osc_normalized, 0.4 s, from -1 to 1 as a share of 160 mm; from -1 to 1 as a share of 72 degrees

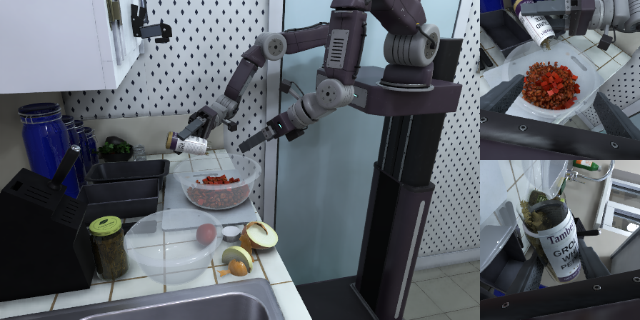R 678 67 201, 65 73 -21, -24 46 86, 50. L 471 160 222, 51 -61 -60, -77 -64 0, 108. Camera 704 1006 528, -20 -90 -38, -98 21 0

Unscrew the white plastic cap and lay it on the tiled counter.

[-0.031, 0.017, 0.025, -0.031, -0.031, 0.012, 0.28, -0.005, 0.001, 0.002, 0.000, 0.000, 0.000, -0.97]
